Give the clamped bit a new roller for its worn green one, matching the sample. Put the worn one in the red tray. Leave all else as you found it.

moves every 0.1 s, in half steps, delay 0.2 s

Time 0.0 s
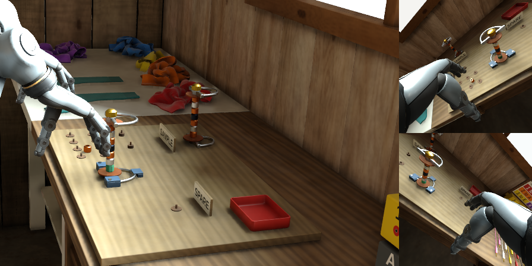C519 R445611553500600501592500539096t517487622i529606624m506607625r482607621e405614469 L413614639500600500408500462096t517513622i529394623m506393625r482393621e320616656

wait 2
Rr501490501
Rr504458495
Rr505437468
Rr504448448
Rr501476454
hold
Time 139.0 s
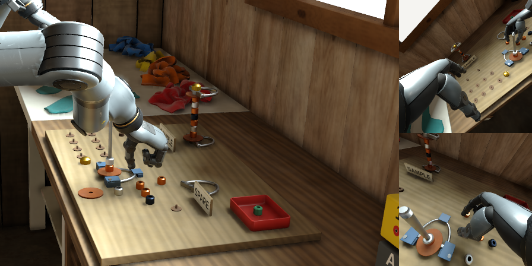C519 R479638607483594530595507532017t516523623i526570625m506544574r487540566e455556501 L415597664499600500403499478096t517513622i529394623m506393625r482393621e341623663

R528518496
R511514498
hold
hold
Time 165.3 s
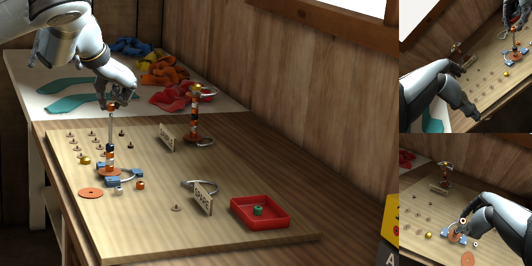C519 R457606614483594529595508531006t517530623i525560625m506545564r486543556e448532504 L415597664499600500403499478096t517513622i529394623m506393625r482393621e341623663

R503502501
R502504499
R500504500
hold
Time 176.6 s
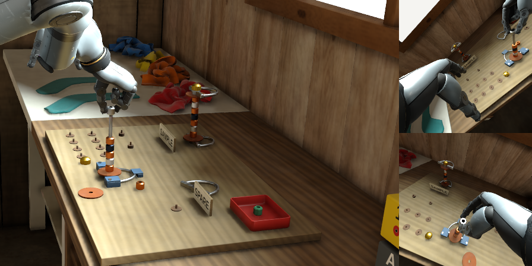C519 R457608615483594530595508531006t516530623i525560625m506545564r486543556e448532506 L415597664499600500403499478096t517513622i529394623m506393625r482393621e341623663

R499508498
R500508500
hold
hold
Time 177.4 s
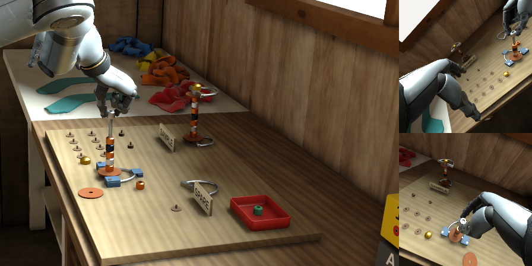C519 R458611615483594530595508531006t516530624i525560625m506545564r486543556e449534506 L415597664499600500403499478096t517513622i529394623m506393625r482393621e341623663

R500548500e512524511
R497542499
R499528498
R499514498
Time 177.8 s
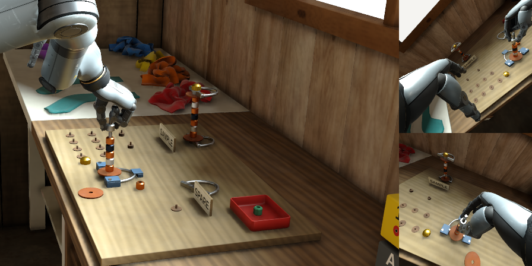C519 R458619615483594529595508531006t516530624i525560625m506545564r486543556e450537508 L415597664499600500403499478096t517513622i529394623m506393625r482393621e341623663

hold
R498500501
hold
hold
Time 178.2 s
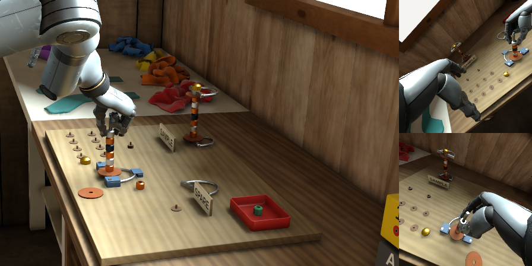C519 R457622615483594529595508531005t516531623i525560625m506545564r486543556e451540509 L415597664499600500403499478096t517513622i529394623m506393625r482393621e341623663

hold
R500498500t501505499i499495499
R500496500t500499500i500499500
Ri500501500
Rt500498500i500501500
Rt500498500i500502500
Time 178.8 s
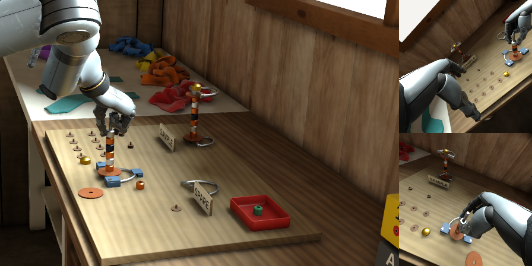C519 R458622615483594529595508531006t516530624i525561625m506545564r486543556e451539509 L415597664499600500403499478096t517513622i529394623m506393625r482393621e341623663

R501498497t500497500i500502500
R508494486t501494500i501507500m500499504r500498504
R518496472t501496500m500499507r500497506
R533512458m500499507r500497507
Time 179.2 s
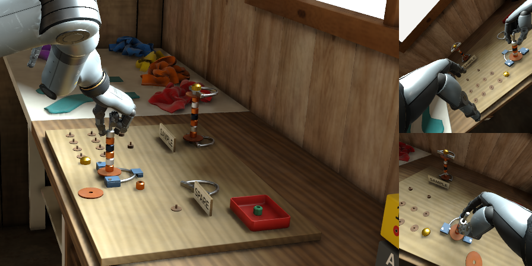C519 R457622615483594529595508531010t516528624i525563625m506545564r486543556e451539509 L415597664499600500403499478096t517513622i529394623m506393625r482393621e341623663

R546534452t500499500m500500506r500499506e501516460
R554550454m500500504r500500504e503526467
R557560459m500500503e506536472
R555562463r500500502e507538477
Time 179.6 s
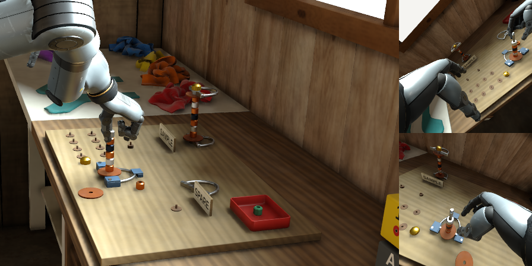C519 R464624607483594530595508531016t517523624i526569625m506543571r487540564e451541501 L415597664499600500403499478096t517513622i529394623m506393625r482393621e341623663

R547558466r500500501e505534482
R532546475
R514532489
R505518497
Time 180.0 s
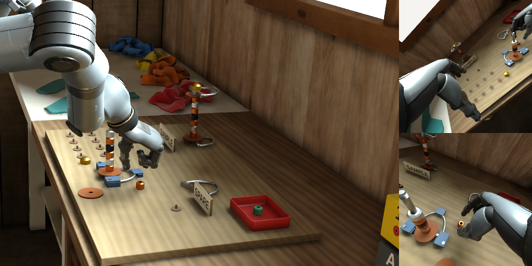C519 R476637599483594529595508532017t517523624i526569625m506543574r487540567e452548496 L415597664499600500403499478096t517513622i529394623m506393625r482393621e341623663

hold
hold
hold
hold
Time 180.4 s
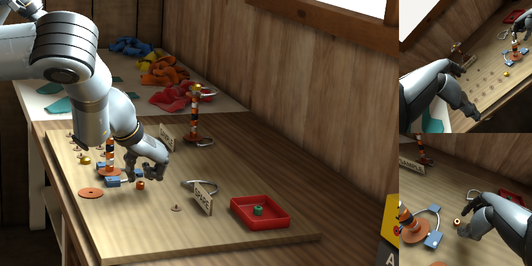C519 R478642597483594529595508531017t517523624i526569625m506543574r487540567e453552496 L415597664499600500403499478096t517513622i529394623m506393625r482393621e341623663

R496510509t500505500i499493500
R495522518
R496526517t500505500i499493499
R498522508t500504500i499492499
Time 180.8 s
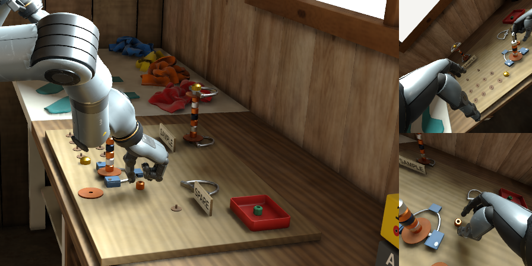C519 R478643598483594529595508531013t517525624i525566626m506543574r487540567e453552496 L415597664499600500403499478096t517513622i529394623m506393625r482393621e341623663

R498514504t500504500i500498500
Rt500501500i500499500
R499502498t501505498i500496498r500500499
Rt501508498i499491497m500500497r500500497
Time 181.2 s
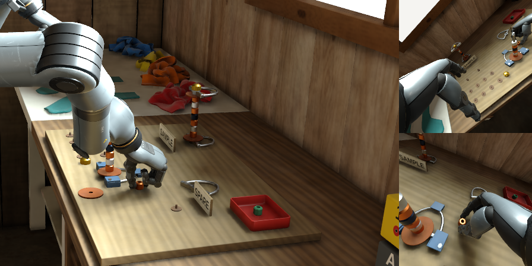C519 R477647600483594530595508531007t517529624i525561625m506543574r487540567e455556499 L415597664499600500403499478096t517513622i529394623m506393625r482393621e341623663

Rt501510497i499490496
Rm500500497r500500497
Rt502510498i499490497m500500497r500500497
Rm500500497r500500497
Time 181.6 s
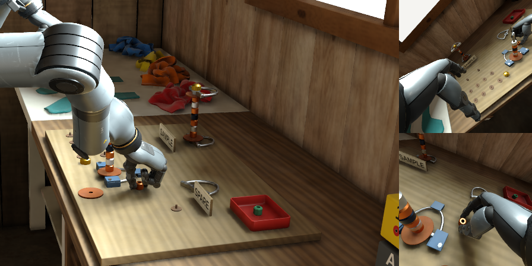C519 R477647600483594530595508531005t516530623i525559625m506543572r487540564e455556499 L415597664499600500403499478096t517513622i529394623m506393625r482393621e341623663

R500498500m500500497r500500497
R500492500
R500478500m500500497r500501497
R497460502e494468494
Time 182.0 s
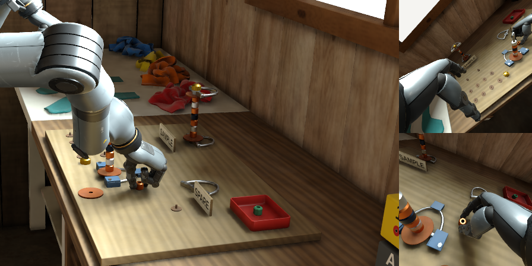C519 R477647600483594529595508531005t516530623i525559625m506543568r487540560e455556499 L415597664499600500403499478096t517513622i529394623m506393625r482393621e341623663

R484438505e490452495
R475420509m500501498r500501499e485442495
R469410510e481438496
R464408513
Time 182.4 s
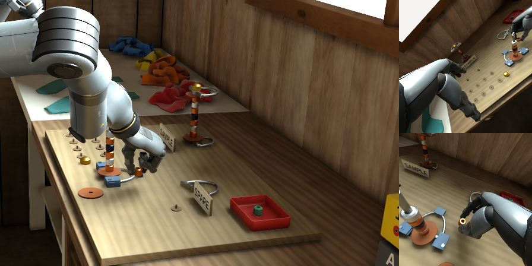C519 R475637601483594530595507531005t516530623i525559625m506544566r487541558e453550498 L415597664499600500403499478096t517513622i529394623m506393625r482393621e341623663

R464408513m500501499r500501499
R464410513
R462422519e478452507
R464438525e483460518
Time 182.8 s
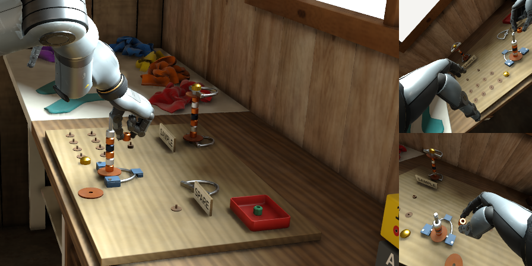C519 R467617603483594530595507531006t516530623i525559625m506545564r486542557e449538496 L415597664499600500403499478096t517513622i529394623m506393625r482393621e341623663

R471464530e493476526
R479486530
R490500518
hold
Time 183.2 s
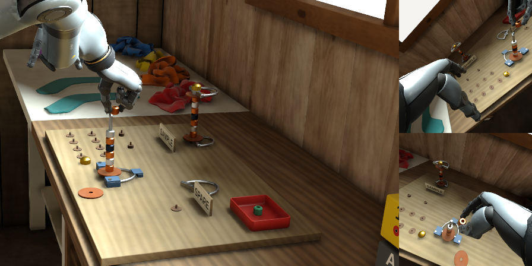C519 R460606609483594530595507531006t516530623i525559625m506545564r486543556e446530499 L414597664499600500403499478096t517513622i529394623m506393625r482393621e341623663

hold
hold
hold
hold
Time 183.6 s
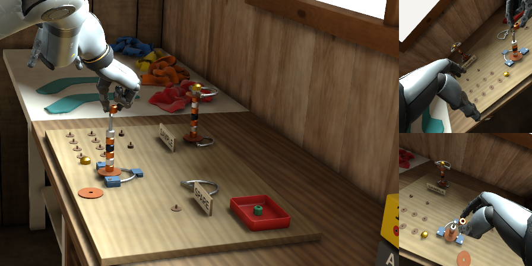C519 R459606610483594529595508531006t516530623i525559625m506545564r486543556e446530501 L415597664499600500403499478096t517513622i529394623m506393625r482393621e341623663

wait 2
R500500500
R498500504
R495500508t503510497i499490496
R496500509
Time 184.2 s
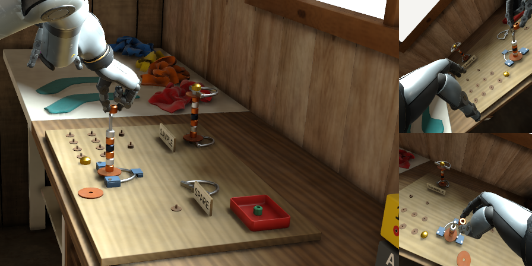C519 R459606610483594530595508531006t516530623i525559625m506545564r486543556e446530501 L415597664499600500403499478096t517513622i529394623m506393625r482393621e341623663

R496500509
R494500509
R494500509
R496500509
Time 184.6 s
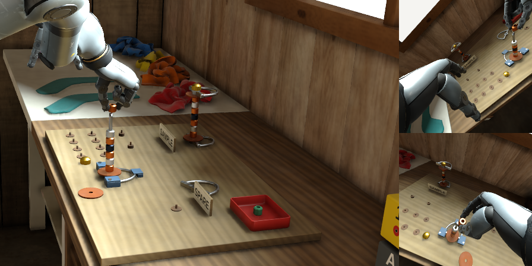C519 R459606612483594529595508531006t516530623i525559625m506545564r486543556e446530503 L415597664499600500403499478096t517513622i529394623m506393625r482393621e341623663

R496500509
R499502506
hold
R500504500
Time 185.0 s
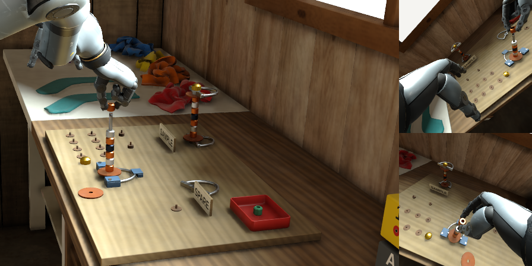C519 R458606614483594529595508531006t516530623i525559625m506545564r486543556e447530505 L415597664499600500403499478096t517513622i529394623m506393625r482393621e341623663

R500504500
R502504499
hold
R500502500
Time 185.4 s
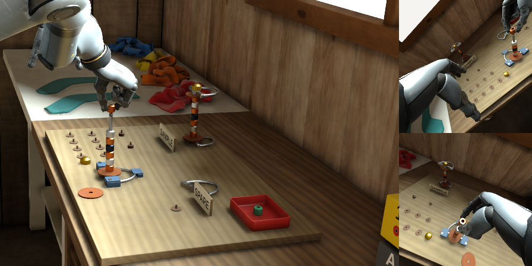C519 R458607614483594530595508531006t516530623i525559625m506545564r486543556e447530506 L415597664499600500403499478096t517513622i529394623m506393625r482393621e341623663

R500504500
R500506500
R500504500
R500504500
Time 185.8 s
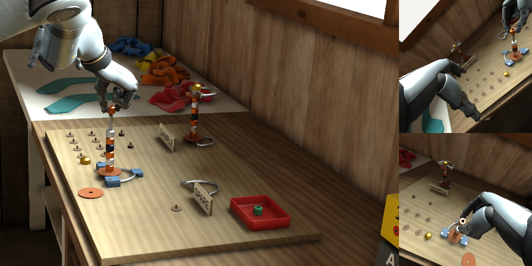C519 R458608614483594530595508531006t516530623i525559625m506545564r486543556e447531506 L415597664499600500403499478096t517513622i529394623m506393625r482393621e341623663

R499506498
R497510499
R499510498
R500506500
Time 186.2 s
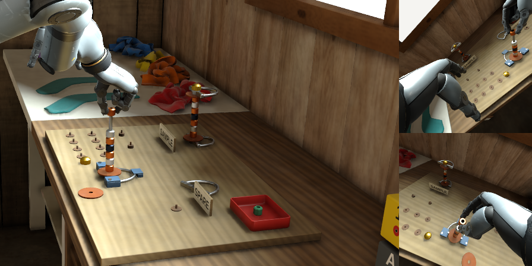C519 R458609614483594529595508531006t516530623i525559625m506545564r486543556e448531506 L415597664499600500403499478096t517513622i529394623m506393625r482393621e341623663

hold
hold
hold
R500514500e501502506
R500530500e505510508
